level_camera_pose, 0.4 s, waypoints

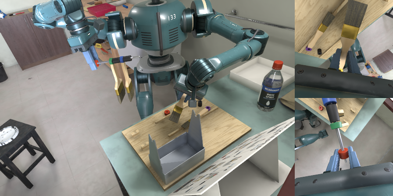R -228 318 644, 13 99 -5, -17 -2 -98, 23. L 81 517 654, -25 85 46, -86 -41 29, 18. Base. Camera 1433, -8 61 79, 99 13 0
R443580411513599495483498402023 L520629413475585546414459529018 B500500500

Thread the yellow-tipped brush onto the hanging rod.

R443579411513599495483498402000 L518620410460573555412452500000
